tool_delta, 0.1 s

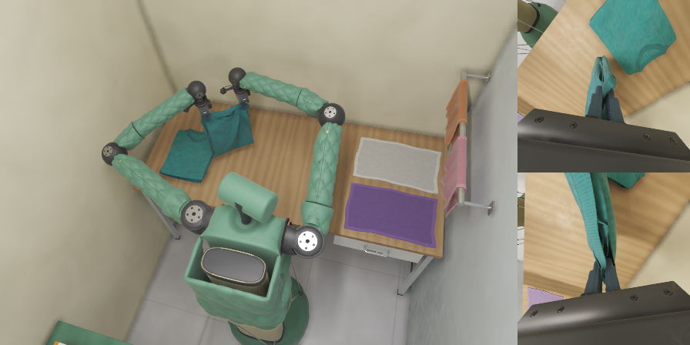R -224 1495 1365, 1 100 -1, -34 1 94, 7. L -414 1494 1294, 1 100 -1, -35 2 94, 8. Base. Camera 2698, -8 84 54, 100 10 0

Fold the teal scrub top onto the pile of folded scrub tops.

R508491498499500518498 L510525498498502519497 B500500500
